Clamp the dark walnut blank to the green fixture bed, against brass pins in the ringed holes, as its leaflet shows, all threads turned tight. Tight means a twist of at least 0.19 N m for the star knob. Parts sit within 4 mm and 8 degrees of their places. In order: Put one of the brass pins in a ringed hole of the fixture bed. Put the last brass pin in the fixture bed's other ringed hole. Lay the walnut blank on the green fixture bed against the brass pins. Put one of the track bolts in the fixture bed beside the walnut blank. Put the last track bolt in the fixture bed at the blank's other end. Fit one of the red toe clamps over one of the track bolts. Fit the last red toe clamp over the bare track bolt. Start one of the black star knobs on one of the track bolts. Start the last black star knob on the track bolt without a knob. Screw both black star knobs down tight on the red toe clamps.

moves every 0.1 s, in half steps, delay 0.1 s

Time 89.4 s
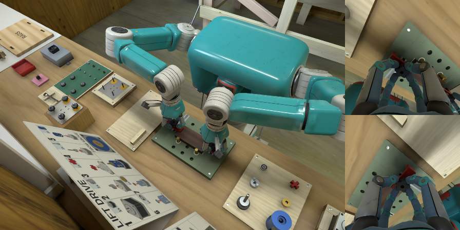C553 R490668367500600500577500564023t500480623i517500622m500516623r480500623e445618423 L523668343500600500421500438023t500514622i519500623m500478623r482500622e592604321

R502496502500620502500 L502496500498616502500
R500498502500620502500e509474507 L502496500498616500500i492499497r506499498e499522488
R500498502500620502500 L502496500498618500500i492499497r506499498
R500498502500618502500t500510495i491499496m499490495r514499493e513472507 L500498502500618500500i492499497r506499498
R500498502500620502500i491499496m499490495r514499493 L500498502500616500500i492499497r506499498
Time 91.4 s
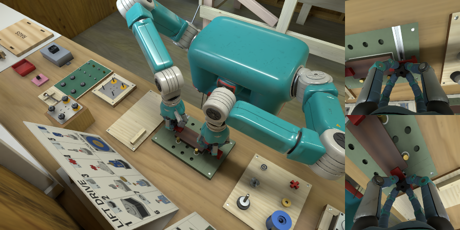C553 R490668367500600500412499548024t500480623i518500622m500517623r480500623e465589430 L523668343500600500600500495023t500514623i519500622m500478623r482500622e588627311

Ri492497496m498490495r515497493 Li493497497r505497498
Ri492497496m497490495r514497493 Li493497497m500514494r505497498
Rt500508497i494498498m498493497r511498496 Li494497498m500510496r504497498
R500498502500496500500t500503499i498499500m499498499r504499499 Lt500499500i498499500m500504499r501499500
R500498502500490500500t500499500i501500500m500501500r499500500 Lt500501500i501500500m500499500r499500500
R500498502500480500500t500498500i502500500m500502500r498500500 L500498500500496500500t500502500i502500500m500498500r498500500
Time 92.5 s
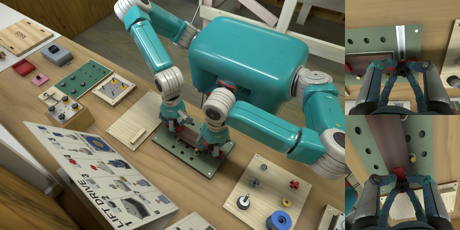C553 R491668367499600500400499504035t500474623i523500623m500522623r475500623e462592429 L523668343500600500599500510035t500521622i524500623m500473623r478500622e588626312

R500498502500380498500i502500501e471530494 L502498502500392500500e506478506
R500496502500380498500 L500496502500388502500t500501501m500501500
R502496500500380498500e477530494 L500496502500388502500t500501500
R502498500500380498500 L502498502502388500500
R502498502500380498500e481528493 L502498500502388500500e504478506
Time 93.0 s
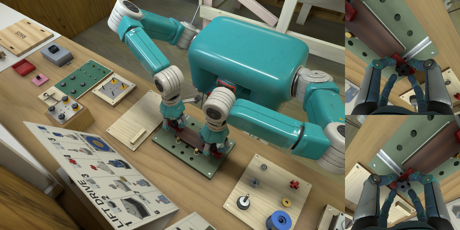C553 R490668367500600500452500413040t500473623i526500623m500526623r474500623e454600428 L523668343500600500549500587040t500526623i526500624m500473623r474500623e590621313

R500496502500382498500 L500496500500388500500
R502496502500380500500 L502496502500388500500
R502498500500380498500e485526493 L502498502502388500500e505478508
R502498500500380498500 L500498502500388500500
R500496502500380498500 L500496502500388502500
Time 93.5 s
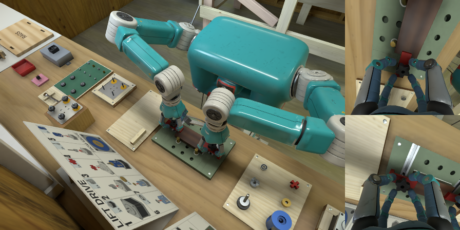C553 R490668367500600500556500417040t500473623i526500624m500527623r474500623e449607426 L523668343500600500450500587040t500527623i526500624m500473623r474500623e591616315

R500498502500380498500e489526493 L500498502500390502500
R502498500500380498500 L502498500500388500500e505474512
R502498502500380500500 L502496502502388500500
R502496502498380500500 L500496504502388500500
R502498502500380498500e492524495 L500498502500388500500
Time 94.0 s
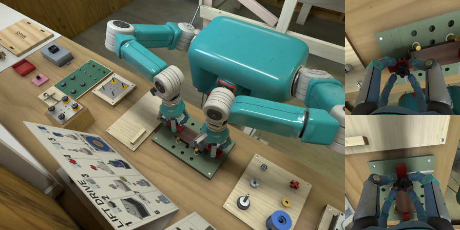C553 R490668367500600500599500513040t500473623i526500624m500527623r474500623e446614424 L523668343500600500400500502040t500527623i526500624m500473623r474500623e592609317

R500498502500380498500 L502496502500388500500e501472518
R502496502500382498500 L502496502500390500500
R502498502500380500500e495522492 L500496502500388500500
R500498500500380498500 L500498502502388500500
R500496502500388498500e496516496 L502496502500388500500
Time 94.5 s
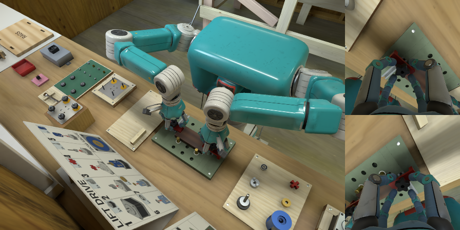C553 R490668367500600500533500594040t500473623i526500624m500527623r474500623e445621422 L523668343500600500447500415040t500527623i526500624m500473623r474500623e592603322

R502498502500430500500 L502498502500388500500
R502496502498474500500 L500498502500396500500
L500498502500436500500e499482516
R500498500500500500500 L500496500500476500500
hold
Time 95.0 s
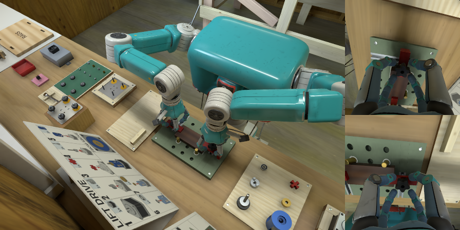C553 R490668367500600500480500598040t500473623i526500624m500527623r474500623e444623422 L523668343500600500533500406040t500527623i526500624m500473623r474500623e592597326

hold
hold
hold
R500496502t500505500i494500500m500496500r506500500 L502498502500506500500t500495500i494500499m500505500r505500500
L502498502500514500500
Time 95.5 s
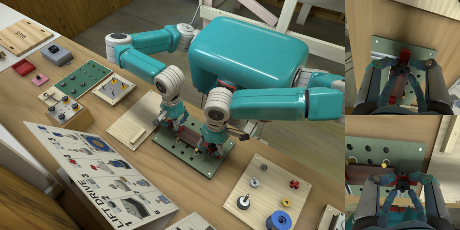C553 R490668367500600500480500598039t500474623i526500624m500526623r474500623e444623421 L523668343500600500534500406040t500527623i526500624m500473623r474500623e592596326

R502496502500506500500t500505500i494500500m500496500r506500500 L502498502500524500500t500495500i494500500m500505500r505500500
R502496502500514500500t500505500i494500499m500495500r506500499 L502496502500538500500t500495500i495500500m500505500r505500500
R502496502500524500500t500505500i494500499r506500499 L502496502500568500500t500495500i495500500m500505500r505500500
R500496502500538500500t500500499i499500499m500495500r501500499 L500498502498596500500t500495500i499500500m500501500r500500499
R500498500500570502500t500503499i496500498m500497499r504500498 L500498502498608500500t500498499i497500498m500504498r504500498
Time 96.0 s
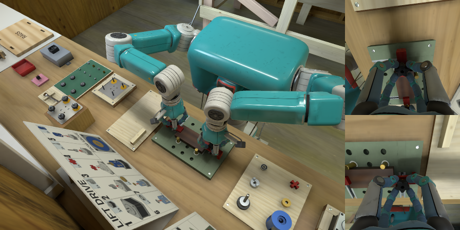C553 R490668367500600500493500600028t500480624i520500624m500521623r480500624e444623422 L523668343500600500493500400027t500519623i519500624m500479624r479500624e592599324

R500498500500600502500t500507497i490500496m500493497r510500496e504478506 L502498502500612500500t500496498i492500497m500510496r509500496e501522484
R500498502500616502500t500510496i485500494m500490495r514500494 L502498500500612500500t500493496i488500495m500514494r514500495
R500496502500620502500t500510496i484500493m500489495r515500494 L502498500498612500500t500494497i492500497m500511496r511500496
R502496502500620502500r513500494e507476508 L500498502500612500500
R502496502498618502500m500491496 L500498502500612500500m500512495r511500495
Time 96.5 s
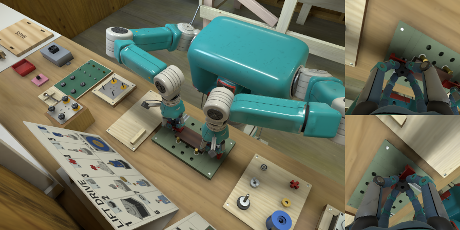C553 R490668367500600501578500563024t500481623i519500623m500518622r482500623e445619423 L523668343500600500411500455025t500518623i516500623m500479623r480500623e592606320

R502496502500620502500t500510495i485499493 L502498502500612500500
R500498502500620500500e509474507 L502498500498614500500i492500497r512500495e499520488
R500498500500620502500 L500498500498614500500i492500496
R502496502500620502500 L500498502500612500500t500494497r512499495
R500498500500620502500e513474507 L500498502500612500500m499513494r512499495
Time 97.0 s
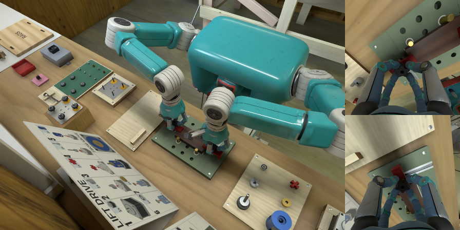C553 R490668367500600500592501460024t500481623i519500623m500518622r482500623e447612425 L523668343500600500416500554025t500518623i516500623m500479623r480500623e591612316

R500498500500620502500i485499493r513499494 L502498500498614500500i492499496m499513494r513499495
R500496502500620502500i485499493r513499494 L502498502498614500500i491499496m499514494r513499494e497520492
R500498502500618502500i485498493m501491496r513498494 L500498502500612500500i491499496m499514494r513499494
R500498502498618502500i485498493m501491496r513498494e519468509 L500496502500612500500t500493497i491499496m499514494r514499494
R500498502500620502500i485498493m501491496r513498494 L500498500500612500500i490499496m499515494r514499494
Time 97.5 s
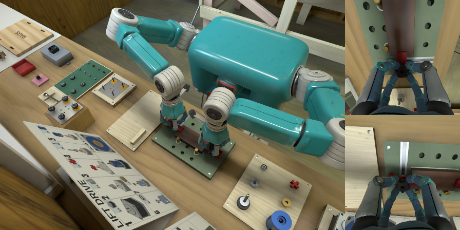C553 R490668367500600500506500400024t500481623i519500623m500518622r482500623e451605427 L523669343500600500503500600025t500518622i516500622m500480623r480500623e590619314

R500498502500620502500i485498493m501491496r513498494 L500498500498612500500i490499495m499515493r514499494e496514496
R500498500500620502500i485498493m501491496r513498494 L500498500498614500500i490499495m499515493r514499494
R500498502500620502500i485498493m501492496r513498494e527468506 L502496502498614500500i490499495m498515493r514499494
R500498502500620502500i485498493m501492496r513498494 L502498502500612500500i490499496m498514494r514499494
R500498502500620502500i485498493m501492496r513498494 L500498502500612500500i491499496m498514494r514499494
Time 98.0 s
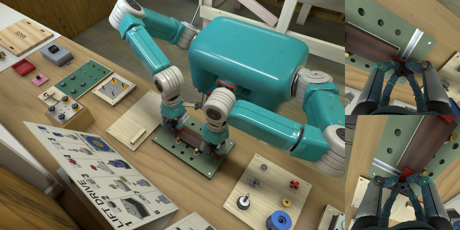C553 R490668367500600500414500450024t500481623i519500623m500518622r482500623e457597429 L523669343500600500588500548025t500518622i516500622m500480623r480500623e589624312

R500498502500618502500i485498493m501491496r513498494e532468504 L500498502498606498500i491499496m498514494r514499494
R500498502500620502500i485497493m501492496r513497494 L500498502498568500500i491499496m498515494r515499494
R500498502500612502500i485497493m501492496r513497494 L502498502500526500500i491499496m498515494r515498494
R500498502500570502500i485497493m501492496r513497494 Li491499496m498515493r515498493
R500498502500526502500i485497493m501492497r513497494 Li491498496m498515493r514498494
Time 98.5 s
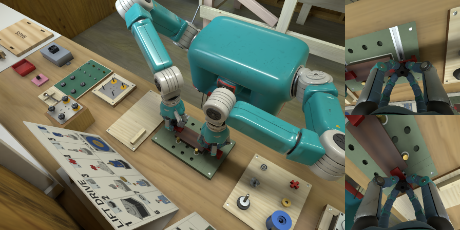C553 R490668367500600500413500549024t500481623i519500623m500518622r482500623e464589430 L524669343500600500599500489025t500518622i516500622m500479623r480500623e588628311

Ri485497493m501492497r512497494 Li491498496m498515493r514498494
Ri485497493m501492497r512497494 Li491498496m498515493r514498494
Ri485497493m501492496r512497494 Li491498496m498515493r514498493
Ri485497493m501492496r512497494 Li491498496m498515493r514498493
Ri485497493m501492496r512497494 Li491498496m498515493r514498493
Ri485497493m501492497r512497495 Li491498496m498515493r514498494
Ri485497493m501492497r512497495 Li491498496m498515493r514498494
Ri485497493m501492497r512497495 Li491498496m497515493r514498494
Ri485497493m501492496r512497494 Li492498496m497515493r514498494
Ri485497493m501492496r512497494 Li492498496m497515493r514498494
R500498502500498500500t500505498i492498497m501496498r506498497 Lt500497499i496499498m499508497r507499497
R500498502500494500500t500501500i499500500m500500501r500500501 Lt500499500i499500500m500501500r501500500
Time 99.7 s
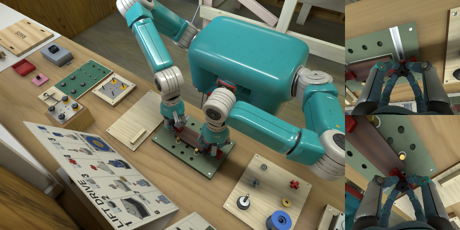C553 R490668367500600500415500553024t500481623i519500623m500518622r482500623e466588430 L524669343500600500599500489025t500518622i516500622m500480623r480500623e588628311

R500498502500486500500t500499500i501500500m500502500r499500500 L502498500500498500500t500501500i501500500m500499500r499500500
R502498500500476500500t500497500i503500500m500503500r498500500e500504498 L500498500500494500500t500503500i502500500m500498500r497500500
R502498500500452500500t500496500i504500500m500504500r496500500 L500500500500486500500t500504500i504500500m500497500r496500500
R502498502500418500500t500495500i506500500m500506500r493500500 L502498502500476500500t500506500i508500500m500495500r495500500
R500496502500394498500i504500500e468526496 L500496502500452500500t500505500
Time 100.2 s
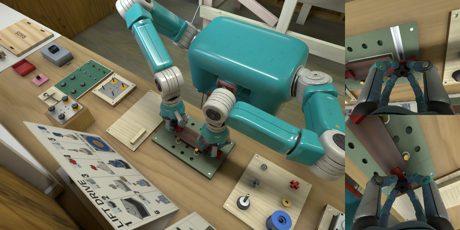C553 R491668367500600500406500534031t500477623i522500623m500522623r479500623e464590430 L524669343500600500600500494031t500521623i519500622m500477624r477500623e588628311

R500496502500386498500 L500496502500418500500m500498500
R502496500500384498500 L502496502500396500500i503500501e506476506
R500498502500384500500e475530492 L502498502500388500500
R500498502500384498500 L500498502500386502500t500501501
R502496502500384498500e479526494 L500496502500388502500
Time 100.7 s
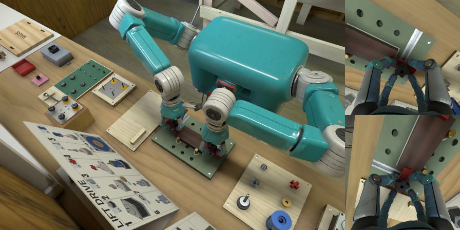C553 R490668367500600500422500437039t500474623i526500623m500526623r473500623e456597428 L524669343500600500577500564039t500526623i526500623m500473624r473500623e589623312

R502498500500386498500 L502498500502388500500t500501500
R502496500500386500500 L502496500502386500500
R500498502500384500500e483528493 L500498502500386500500
R500498502500384498500 L500498502500386500500e505478508
R502498502500384498500 L502496502500388502500
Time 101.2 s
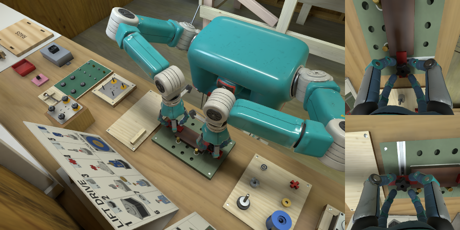C553 R490668367499600500518500402039t500474623i526500623m500526623r473500623e451605427 L524669343500600500484500599040t500527623i527500623m500473624r473500623e590619314

R502496502500384498500e487526493 L502496502500388500500
R500498502500384500500 L500498502502386500500e503474512
R500498500500386500500 L500496502500386500500
R502498502500386498500e491522493 L502496502500388500500
R502496502500384498500 L502498502500386500500
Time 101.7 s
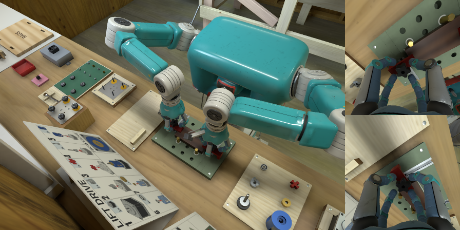C553 R490668367499600500595501467040t500474623i526500623m500526623r473500623e447612425 L524669343500600500407500536040t500527623i527500623m500473624r473500623e591612316

R502496502500384498500 L502498502500386500500
R502498502500384500500e493524492 L500498502500388500500
R500498500500384500500 L500498500500388502500e503474516
R502496502500384498500 L500496502500386502500
R500498502500384498500e494522494 L502496502502386500500
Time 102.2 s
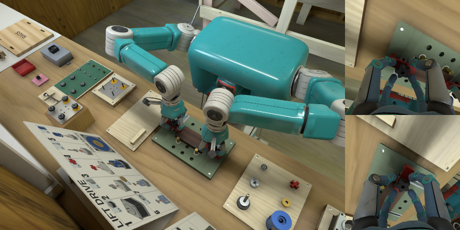C553 R490668367499600500574500567040t500474623i526500623m500526623r473500623e445618423 L524669343500600500422500437040t500527623i527500623m500473624r473500623e592606320

R500498500500384498500 L500498502502386500500
R502496500500410500500 L500496502500388500500
R502498502500456500500 L502496502500388500500e500470522
L502496502500412500500
L502498502500456500500
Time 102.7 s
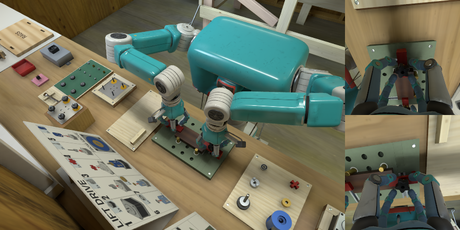C553 R490668367500600501500499600040t500474623i526500623m500526623r473500623e444623422 L523669343500600500515500401040t500527623i527500623m500473624r473500623e592599324

hold
R500496500500500500500
R500496502 L500496502500500500500
hold
Rt500505500i494500500m500496501r505500500 L500496502500504500500t500495500i494500500m500506500r506500500
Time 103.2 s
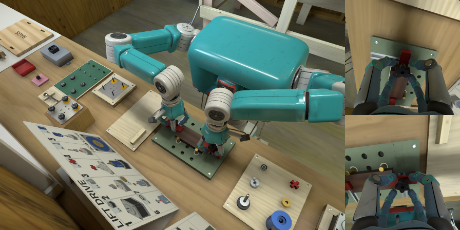C553 R490668367500600501500499600040t500474623i526500623m500526623r473500623e444623422 L524669343500600500534500406040t500527623i527500623m500473624r473500623e592597326

L500496502500510500500
R502496500500504500500t500505500i494500500m500495500r505500500 L500494502500518500500t500495500i494500500m500506500r506500500
R502496500500508500500t500505500i494500500m500494500r505500500 L500496500500528500500t500495500i494500499m500506499r506500499
R502498502500518500500t500505500i494500500m500494500r505500500 L502496500500552500500t500495500i494500499m500506499r506500499
R502498502498528500500t500501500i498500500m500499500r505500500 L502498500498584500500t500499500i499500500m500502500r501500500
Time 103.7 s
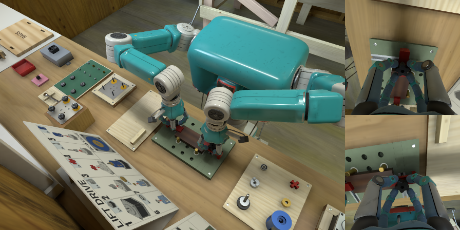C553 R490668367500600501503499600029t500479623i520500624m500522624r478500623e444623422 L523668343500600500522500402029t500521623i520500623m500479624r479500623e592598325

R500498502500552502500t500502499i496500498m500496498r502500499e502484506 L502498502498604500500t500497498i495500498m500508497r506500497
R500498502500584502500t500506497i491500496m500491496r507500497 L500498502500610500500t500493497i491500496m500513494r512500495
R500498500500606502500t500510496i486500494m500486494r511500495 L500498500500612500500t500490495i488500494m500516492r514500493e499524484
R500498500500614502500t500508497i488500495m500489496r509500496 L500496500498614500500t500491496
R502498502500616502500e507476508 L502496502498614500500i490500495m500515493
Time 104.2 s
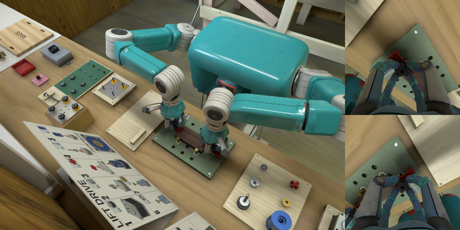C553 R490668367499600500558500581026t500481623i519500624m500520623r481500623e445619423 L523669343500600500437500423026t500520623i517500622m500480623r481500623e592605320

R502498502498616500500 L502498502500614500500
R500498502498616502500 L502496500500612500500
R500498500500616502500e508476505 L500496500498612500500e499520490
R502498500500614502500 L500498500498614500500
R500498500500614500500t500509496i487500494m500489495r510500496 L500498502500614500500
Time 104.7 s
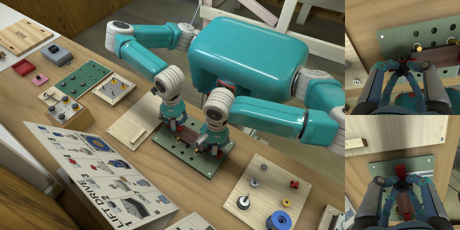C553 R490668367499600500599501489026t500481623i519500624m500520623r481500623e447613425 L523669343500600500401500515026t500519623i517500622m500480623r481500623e591611317

R500498500500616500500i486500494m500488495r510500495e511474507 L500498502500612500500
R500498500500616502500t500510496r511500495 L500498500498612500500
R500498502500616502500t500510495i484500493m501486494r512500494 L502498500498614500500i491499496m499515493e497520492
R500498502500616502500 L500498500500614500500
R500498500498616502500m501487494e519470507 L500496502500614500500i491499496m499515493r513499494
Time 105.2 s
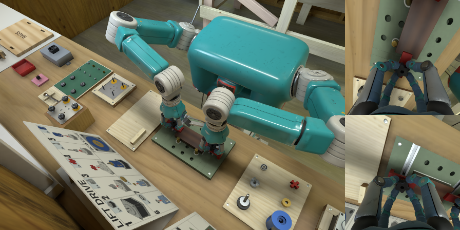C553 R490668367500600501539501408025t500481623i519500624m500520623r481500623e450607426 L523669343500600500463500593026t500519623i517500622m500480623r481500623e590617314

R500498500498614502500r512499495 L500498502500612500500i491499496m498515493r513499494
R500498502500614502500 L502498502498612500500i491499496m498515493r513499494e496514496
R500498502500616502500 L500498502498614500500i491499496m498515493r513499494
R500498502500616502500e525470506 L500498502498614500500i491499496m498515493r513499494
R500500502500614502500 L500498500500612500500i491499496m498515492r513499494
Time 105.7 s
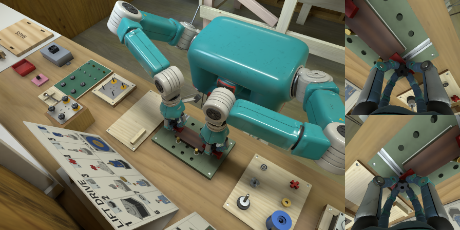C553 R490668367500600500438500421025t500481623i519500624m500519623r482500623e454600428 L523669343500600500562500578026t500519623i517500622m500480623r481500623e589622313

R500498500500614502500e528468504 L502496500500612500500i491499496m498515492r513499494
R500498500500616502500i484499493m501487495r512499495 L500498502498614500500i491499496m498515492r513499494
R500498502500616502500i484499493m501487495r512499495 L500498502498590500500i492499496m498515493r513499494
R500498502500614502500t500509497i486499494m501489496r510499496e534470505 L500496502500544500500i492499496m498515493r513499494
R500498502500590502500t500508497i488499494m502490496r508499496 L500496502500512500500i492499497m498515493r513499494
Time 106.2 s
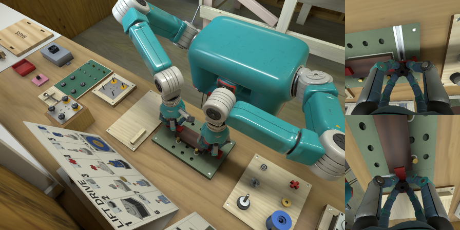C553 R490668367500600500401500515025t500481623i519500624m500519623r482500623e461592429 L523669343500600500600500493026t500519623i517500622m500480623r481500623e588628311

R500498502500544502500i486499494m502489495r510499496 Li492499497m498515493r514499494
Ri488499495m502491496r508499497 Li492499497m498515493r514499494
Ri488499495m502491496r508499497 Li492499497m498515493r514499494
R502498502500500500500t500509496i487499494m502489495r509499496 Li492499497m497515493r514499494
Rt500510496i485498493m502488495r511498495 Li492499497m497515493r514499494
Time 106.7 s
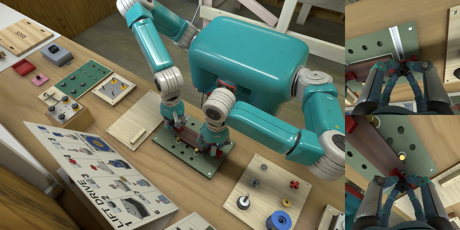C553 R490668367500600500415500553026t500481623i519500624m500520624r481500623e466588430 L523669343500600500599500487026t500519623i517500622m500480623r481500623e588628311

Rt500508497i488499495m502491496r508499497 Li492499497m497515493r514499494
R500498502t500507497i488499495m502491496r507499497 Li492499496m497515493r513499494
R500498502500498502500t500504499i494499498m501496499r504499499 Lt500496498i496499498m499507497r506499497
R500498502500494502500t500500499i501500500m500500501r500500499 Lt500501500i501500500m500499500r499500500
R500498502500486500500t500498500i502500500m500501500r499500500 L502498500500498500500t500502500i502500500m500498500r499500500
R500500502500474500500t500497500i503500500m500502500r497500500 L502498500500494500500t500503500i503500500m500498500r498500500
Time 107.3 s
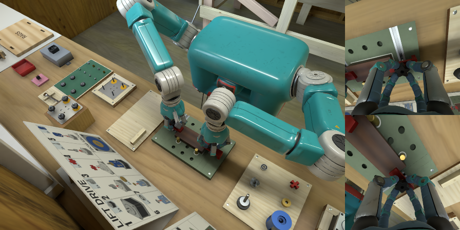C553 R490668367499600500414499551027t500480624i519500624m500521624r481500623e466588430 L523669343500600500599500487028t500520623i518500623m500479623r480500623e588628311

R500500502500446500500t500496500i503500500m500504499r496500500 L500498502500484500500t500504500i504500500m500497500r497500500
R502498502500410498500t500494500i507500500m500506499r494500500e474524496 L500496502500474500500t500505500i507500500m500496500r495500500
R500496500500388498500t500496500i505500499 L500496502500448500500t500503500
R500496500500382498500m500503500e469530494 L502498500500412500500t500502500r497500500e506480504
R502496502500380498500m500501500 L502498502500390500500r498500500
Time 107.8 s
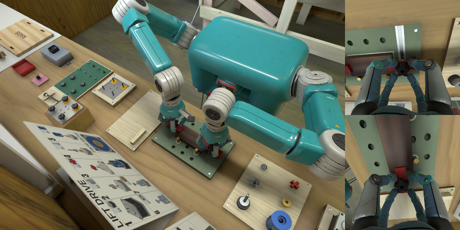C553 R490668367500600500400500492039t500473623i526500624m500526623r475500623e460593429 L523669343500600500599500510038t500526623i524500623m500475623r475500623e588627311

R502496502500380498500e475530494 L502496502500382500500m500499500
R500498502500380498500 L500498502502382502500
R502498500500380498500e479528494 L500498500502382502500e506478506
R502498502500380498500 L500496502500382500500
R502496502500380500500 L502496502500382500500
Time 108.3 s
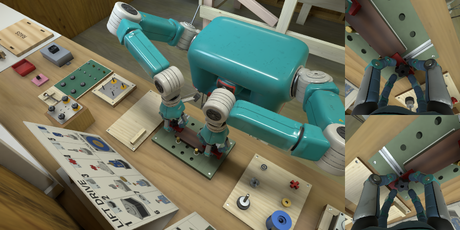C553 R490668367500600500463500407040t500473623i527500623m500527623r474500623e453602427 L523669343500600500540500592040t500527623i526500623m500473623r473500623e590622313

R500498500500380498500e483528493 L502498502500382500500
R500498500500380498500 L502498500500382500500
R502496502500380498500e488526495 L502496502500382502500e507474508
R502498502500378498500 L500496502502380502500
R502498502500378498500e491522493 L500496502502380500500
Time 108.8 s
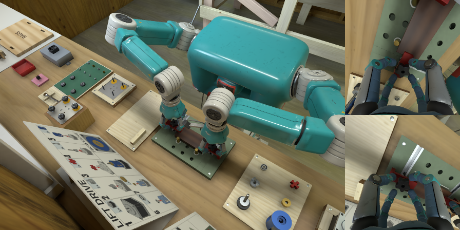C553 R490668367500600500566500425040t500473623i527500623m500527623r474500623e449609426 L523669343500600500437500578040t500527623i526500623m500473623r473500623e591616315

R500498502500380500500 L500498502502382500500
R502496502498380500500 L502498502500382500500e503472514
R502498500500380498500 L502498502500382500500
R500498502500380498500e492524495 L500496502500382500500
R500498502500380498500 L502496502500382500500
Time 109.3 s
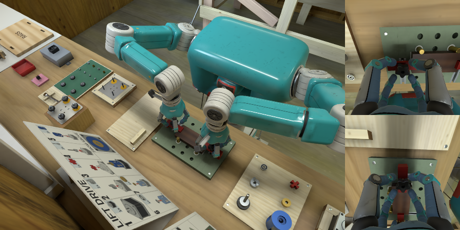C553 R490668367500600500596500526040t500473623i527500623m500527623r474500623e446616424 L523669343500600500402500480040t500527623i526500623m500473623r473500623e592609318

R502496502500380498500 L502496502500382500500e503472516
R502496502500380500500 L500498502502382500500
R500496500500380500500e496520494 L500498500502382500500
R500498500500380498500 L500498502500382500500
R502498502500410498500 L502496502500382500500e500468524
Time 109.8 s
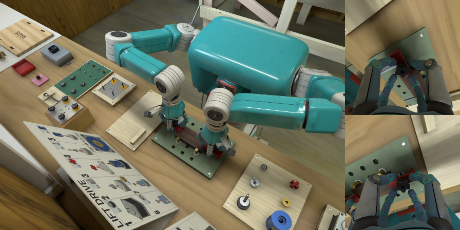C553 R490668367499600500520500598040t500473623i527500623m500527623r474500623e444622422 L523669343500600501473501404040t500527623i526500623m500473623r473500623e592602322

R502498502500458500500 L502496502500384500500
L502496502500412500500
L500498502500458500500
hold
hold
